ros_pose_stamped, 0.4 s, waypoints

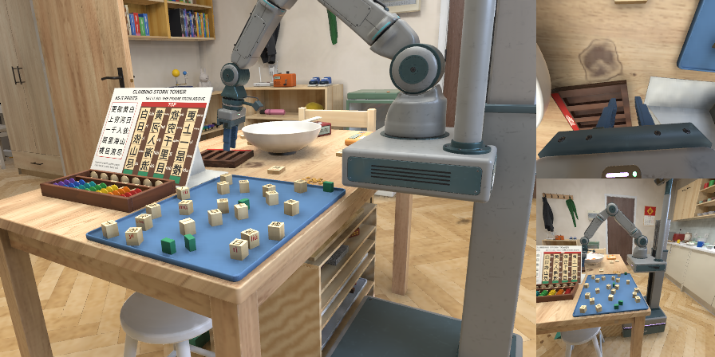R 620 34 74, 17 2 -99, -18 98 -1, 32. Base. Camera -158 1058 334, 51 -81 -28, -85 -52 -5
pose: {position: {x: 0.6204, y: 0.0341, z: 0.0738}, orientation: {x: -0.092, y: 0.992, z: 0.004, w: 0.084}}
gripper: {position: 0.0323}
base: {forward: 0.0000, left: 0.0000, turn_left: 0.000}

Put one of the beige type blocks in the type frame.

pose: {position: {x: 0.5017, y: 0.1311, z: 0.0818}, orientation: {x: 0.030, y: 0.998, z: -0.001, w: 0.057}}
gripper: {position: 0.0375}
